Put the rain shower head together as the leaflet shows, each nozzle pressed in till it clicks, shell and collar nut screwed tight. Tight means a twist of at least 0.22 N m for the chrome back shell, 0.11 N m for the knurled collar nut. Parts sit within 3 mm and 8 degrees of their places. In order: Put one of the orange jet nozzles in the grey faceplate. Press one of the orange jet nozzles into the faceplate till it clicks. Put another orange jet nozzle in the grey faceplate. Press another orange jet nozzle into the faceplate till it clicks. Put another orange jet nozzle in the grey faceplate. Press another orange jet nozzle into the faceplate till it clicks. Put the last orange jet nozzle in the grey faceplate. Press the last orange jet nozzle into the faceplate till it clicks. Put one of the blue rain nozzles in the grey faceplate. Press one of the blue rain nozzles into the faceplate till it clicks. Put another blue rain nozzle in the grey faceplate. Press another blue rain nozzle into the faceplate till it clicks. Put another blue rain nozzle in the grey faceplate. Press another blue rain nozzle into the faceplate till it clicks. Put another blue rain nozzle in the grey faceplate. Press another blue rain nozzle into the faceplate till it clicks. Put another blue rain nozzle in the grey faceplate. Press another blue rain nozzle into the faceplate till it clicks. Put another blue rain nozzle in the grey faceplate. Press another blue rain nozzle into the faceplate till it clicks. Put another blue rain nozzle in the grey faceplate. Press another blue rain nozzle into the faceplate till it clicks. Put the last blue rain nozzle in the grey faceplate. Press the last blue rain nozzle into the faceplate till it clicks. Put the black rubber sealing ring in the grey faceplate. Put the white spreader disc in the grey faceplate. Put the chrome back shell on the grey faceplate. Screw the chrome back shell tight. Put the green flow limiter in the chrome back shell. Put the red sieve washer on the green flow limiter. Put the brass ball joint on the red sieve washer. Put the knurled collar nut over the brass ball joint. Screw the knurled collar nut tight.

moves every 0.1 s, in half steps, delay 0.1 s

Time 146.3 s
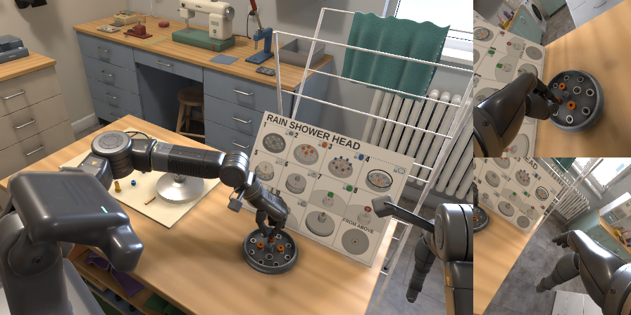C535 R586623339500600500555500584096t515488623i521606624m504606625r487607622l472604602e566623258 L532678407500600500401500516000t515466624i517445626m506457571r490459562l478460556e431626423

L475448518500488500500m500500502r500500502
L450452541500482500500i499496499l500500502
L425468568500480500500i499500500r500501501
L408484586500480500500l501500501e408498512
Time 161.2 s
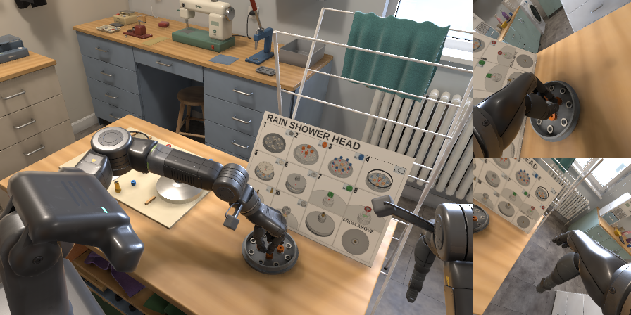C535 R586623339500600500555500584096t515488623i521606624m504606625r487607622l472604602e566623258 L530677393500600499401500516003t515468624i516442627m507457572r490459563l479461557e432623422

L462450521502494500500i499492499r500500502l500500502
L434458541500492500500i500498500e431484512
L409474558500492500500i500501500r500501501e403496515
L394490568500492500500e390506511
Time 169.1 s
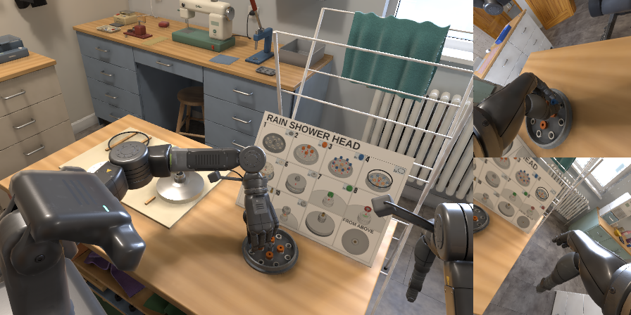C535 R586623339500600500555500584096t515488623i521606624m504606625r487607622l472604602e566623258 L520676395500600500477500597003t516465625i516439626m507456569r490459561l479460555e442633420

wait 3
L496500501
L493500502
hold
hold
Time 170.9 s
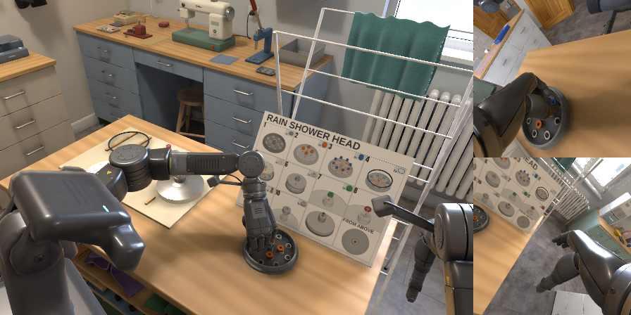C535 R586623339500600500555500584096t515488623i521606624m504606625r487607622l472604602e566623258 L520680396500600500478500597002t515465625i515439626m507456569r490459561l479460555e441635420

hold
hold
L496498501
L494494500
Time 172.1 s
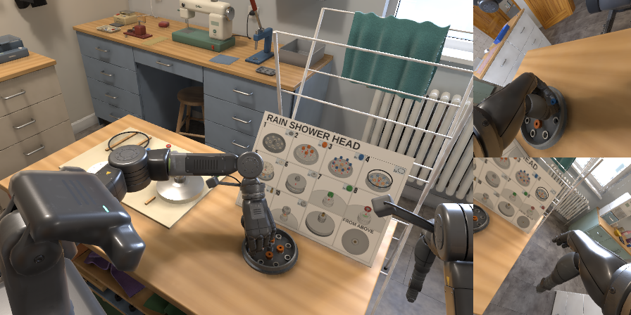C535 R586623339500600500555500584096t515488623i521606624m504606625r487607622l472604602e566623258 L519681396500600500478500597002t516464624i516439626m507456569r490459561l479460555e441636420

Lt500497499i500504499
Lt500499500i500501500
Lt500501500i500499500
Lt500501500i500499500
Lt500502500i500498500
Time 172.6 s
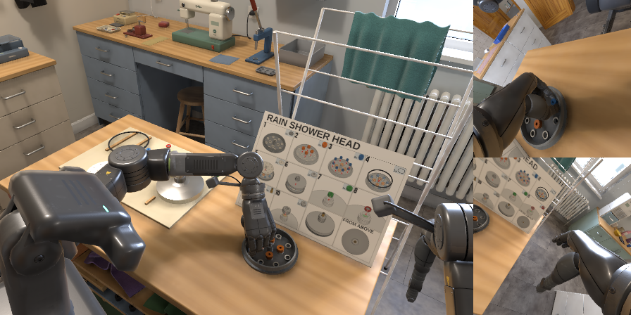C535 R586623339500600500555500584096t515488623i521606624m504606625r487607622l472604602e566623258 L519681396500600500478500597004t516466625i515437626m507456569r490459561l479460555e440636420

Lt500502500i500497500
Lt500505500i500496500m500500501r500500501l500500501
Li500498500m500500502r500500502l500500502
Li500500499m500501503l500501503
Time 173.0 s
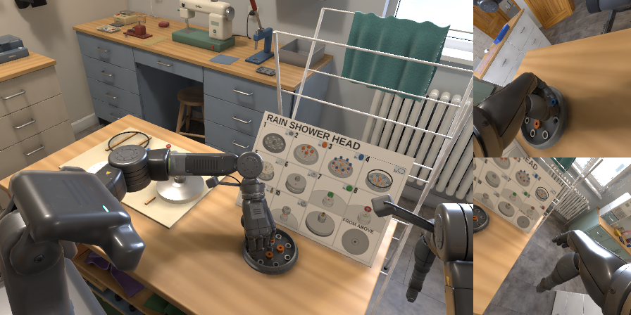C535 R586623339500600500555500584096t515488623i521606624m504606625r487607622l472604602e566623258 L519681396500600500478500597009t516469625i516434626m507456570r490460562l478460556e440636420

Lm500501503r500500502
L498496500t500501500m499500502r500500502
L498490500i499500500m499499502r500500502l501500501
L498484500r500500502l501500501
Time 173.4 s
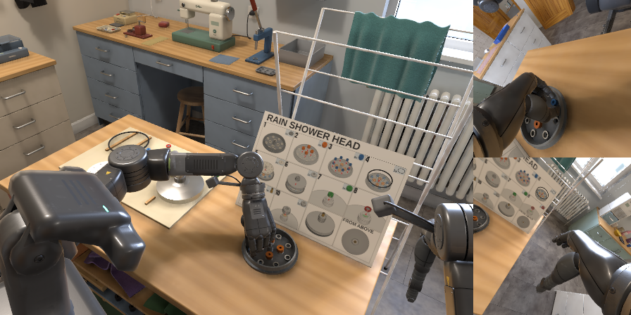C535 R586623339500600500555500584096t515488623i521606624m504606625r487607622l472604602e566623258 L519680396500600500478500597011t515471625i515435625m506456573r490460565l479461559e441635420

L501480504m500500501
L504478509
L502484507
hold
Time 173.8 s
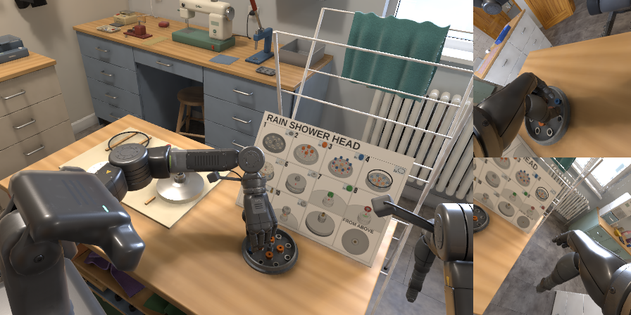C535 R586623339500600500555500584096t515488623i521606624m504606625r487607622l472604602e566623258 L520676398500600500478500597011t515471625i515435625m506457574r490460566l479461559e442634420

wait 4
Lt500495500i501505500
hold
Lt500495500i501506500
Lt499495500i500505500
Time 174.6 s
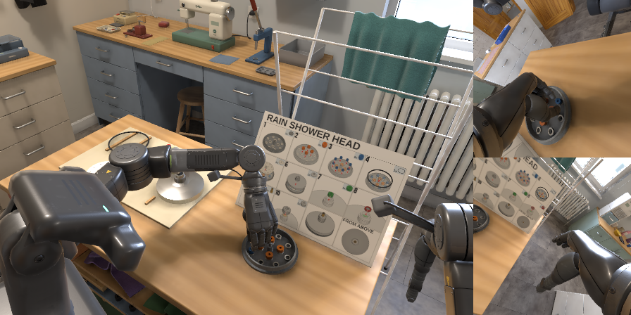C535 R586623339500600500555500584096t515488623i521606624m504606625r487607622l472604602e566623258 L520676398500600500478500597005t515467625i516439626m506457574r490460566l479461559e442634420

Lt499495500i500505500
Lt500495500i501506500
Lt500495500i500506500
Lt500495500i500506500
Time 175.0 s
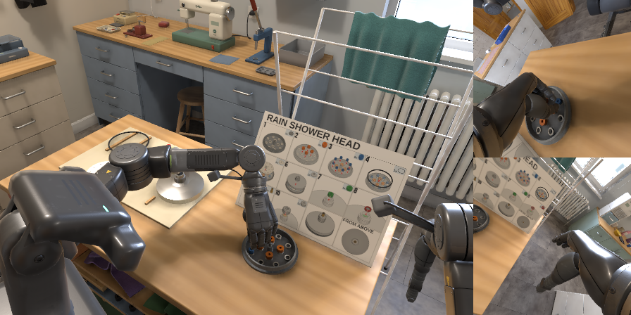C535 R586623339500600500555500584096t515488623i521606624m504606625r487607622l472604602e566623258 L520677398500600500478500597000t515462625i516445626m506457574r490460566l479461559e442634420

L498500501t500496499i500504499
L500502500t501492497i502509497m500500498r500500498l500500499
L500508500t501493498i501507498m500500497r500500497l500500497
L498512500t501495498i501506498m500500497r500500497
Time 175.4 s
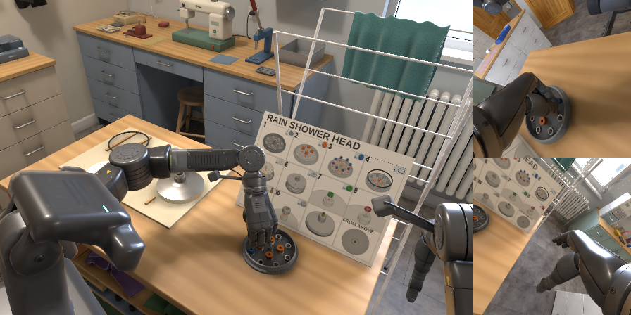C535 R586623339500600500555500584096t515488623i521606624m504606625r487607622l472604602e566623258 L520677398500600500478500597000t515459624i517448626m506457573r490460565l479461559e442634420

L498516501m500500497r500500497l501500497e498502500
L497518503m500500497r500499498l500499498
L497522505i501504499r500499498
hold
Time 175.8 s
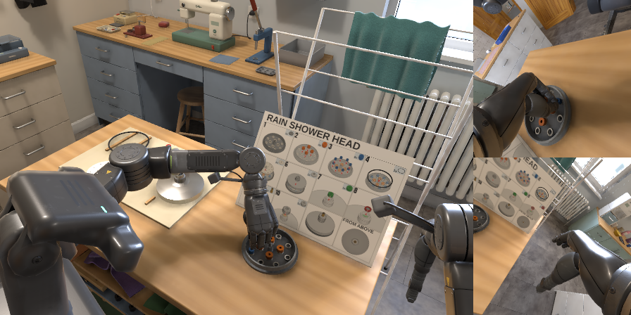C535 R586623338500600500555500584096t515488623i521606624m504606625r487607622l472604602e566623258 L521678397501600499478501597000t515460624i517449625m506457569r490459561l478460555e442634420

Lt500495498
hold
Li500502499
L495514503t500496499i500500499
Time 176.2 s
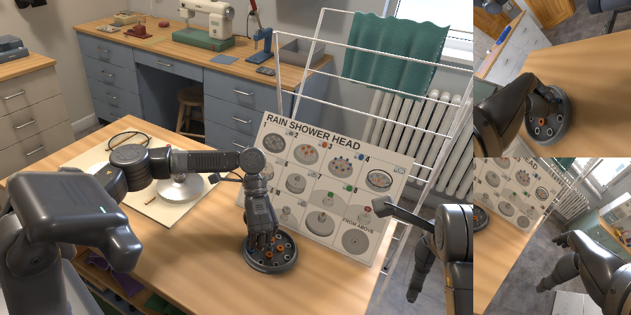C535 R586623339500600500555500584096t515488623i521606624m504606625r487607622l472604602e566623258 L521678397501600499478501597000t515461624i517451625m506457568r490459561l478460555e442634420

L495504503t500504500i499492501m500500502r500500502l501500502
L495488503502496500500t500511500i498481502m500500505r500499503l501501504
L496468501502492500500t500513499i498481501m500500506r500499503
L490444506500484500500t500510500i498480500r500500502
L479426519500470500500i499493499l500500501
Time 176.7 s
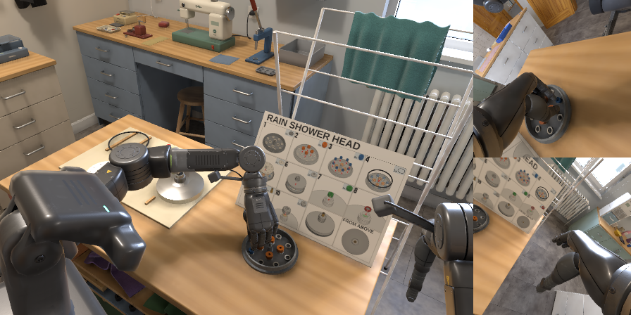C535 R586623339500600500555500584096t515488623i521606624m504606625r487607622l472604602e566623258 L520675398500600500474500597011t515472624i515435626m506457574r490458564l479461559e440632420

L459430547500460500500i499499499r500501501e435464519
L436450581500458500500r500501501e414472522
L420472604500458500500i500501500e404490521
L414490610500458500500t500499500r500501501e401502516
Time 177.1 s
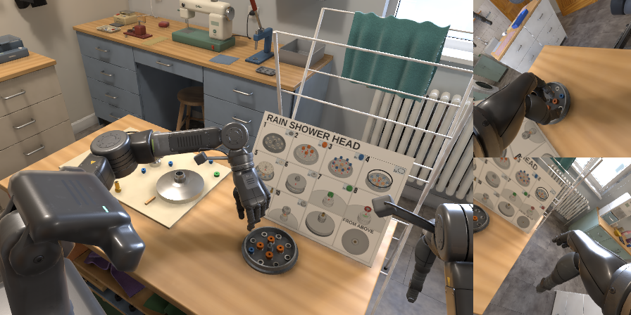C535 R586623339500600500555500584096t515488623i521606624m504606625r487607622l472604602e566623258 L511662410500600500449500586016t515475624i515431625m506457575r490459565l479461559e423626425

L414498612500456500500r500500501e404508511
L414498612500456500500e414508505
L414498612500458500500e422504499
L414496610500458500500e433500496
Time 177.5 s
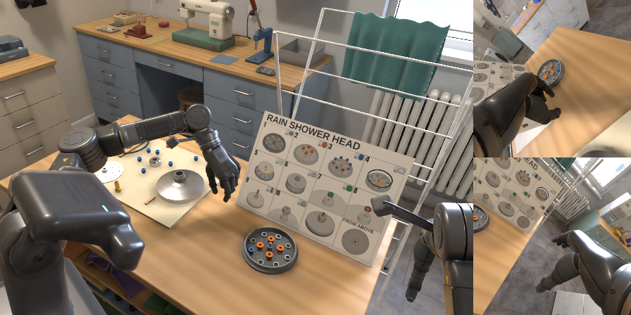C535 R586623339500600500555500584096t515488623i521606624m504606625r487607622l472604602e566623258 L493662434500600500424500566016t515474624i515431626m506457575r490460566l479461559e405628426

L412498610500458500500e440502493
L414498610502458500500
L416500611502458500500
L416498611501456502500
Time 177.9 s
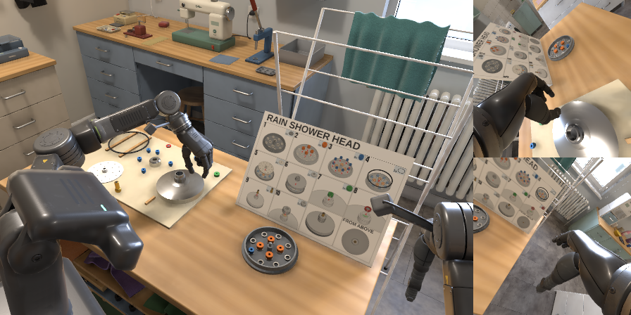C535 R586623339500600500555500584096t515488623i521606624m504606625r487607622l472604602e566623258 L474662460501600500407501536016t515474624i515431626m506457575r490460566l479461559e394628425

L415502608501456502500
L421506600502458500500e492496500
L430520588500458500500e492500498
L448536567502458500500e484510496
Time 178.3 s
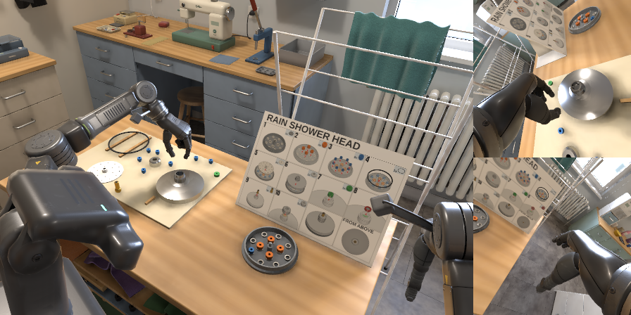C535 R586623339500600500555500584096t515488623i521606624m504606625r487607622l472604602e566623258 L457664482500600499400500505015t515474624i515431626m506457575r490460566l479461559e391629424

L469548542502464500500e479516495
L485546517502478500500
L495532503502488500500
L500514498
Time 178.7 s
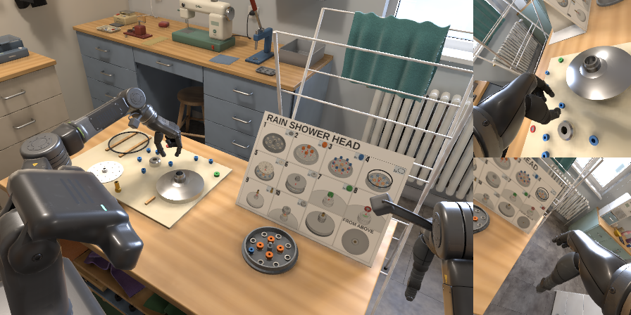C535 R586623339500600500555500584096t515488623i521606624m504606625r487607622l472604602e566623258 L453673488500600500401500488015t515474624i515431626m506457575r490460566l479461559e387632423

hold
hold
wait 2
L501496496
L503496495
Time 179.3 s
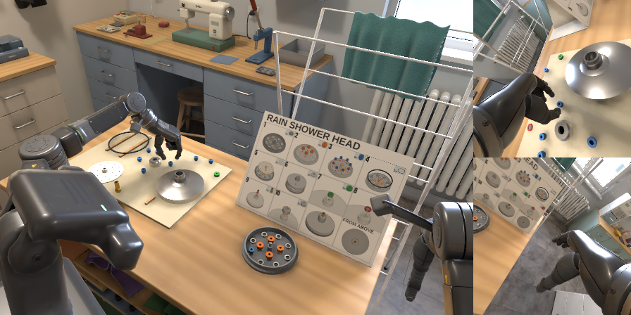C535 R586623339500600500555500584096t515488623i521606624m504606625r487607622l472604602e566623258 L453674488500600500401500486015t515474624i515431626m506457575r490460566l479461559e387632423

hold
L501496496
hold
hold
hold
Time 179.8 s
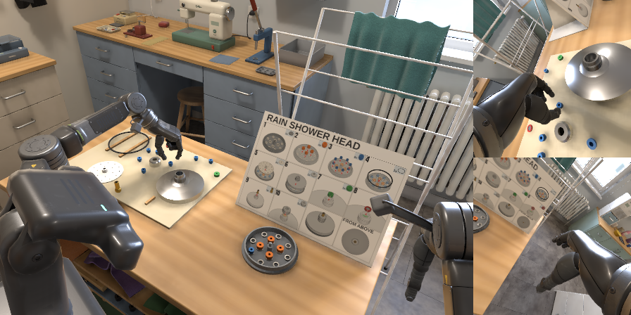C535 R586623339500600500555500584096t515488623i521606624m504606625r487607622l472604602e566623258 L453674488500600500401500486015t515474624i515431626m506457575r490460566l479461559e387632423

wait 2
L497514497
L497530497
L497530497
L499518498
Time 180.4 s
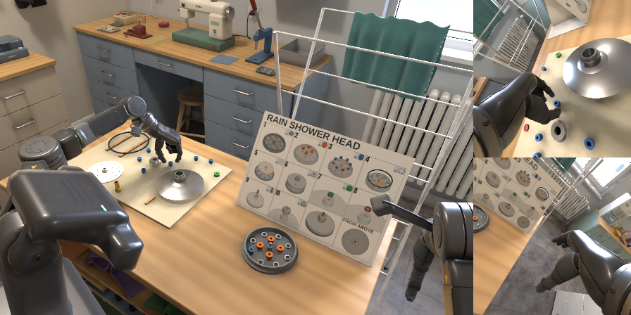C535 R586623339500600500555500584096t515488623i521606624m504606625r487607622l472604602e566623258 L453679488500600500401500486015t515474624i515431626m506457575r490460566l479461559e386634423

L499506498
hold
L500496498
hold
Lt500497500i500503500
Lt500495500i500506500
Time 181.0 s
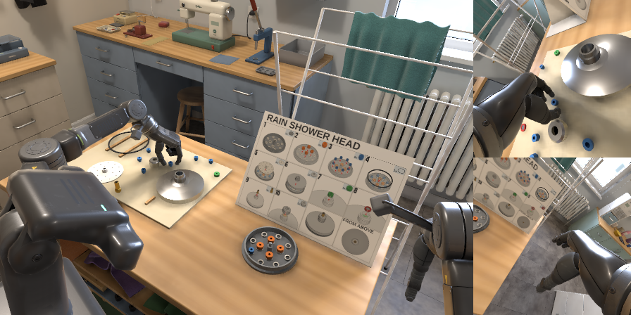C535 R586623339500600500555500584096t515488623i521606624m504606625r487607622l472604602e566623258 L453680488500600500401500486015t515474624i515431626m506457575r490460566l479461559e386634423

hold
Lt500496500i500506500
Lt500496500i501506500
Lt500496500i501506500
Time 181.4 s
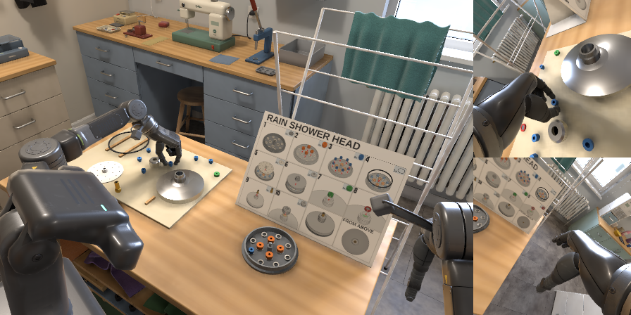C535 R586623339500600500555500584096t515488623i521606624m504606625r487607622l472604602e566623258 L453680488500600500401500486007t515469624i515437626m506457575r490460566l479461559e386634423

Lt500496500i501506500
Lt500498499i500503499m500500499
L499494498t500497499i500505498m500500498r500500498l500500499
L499478498500502500500m500500497r500500497l500500498
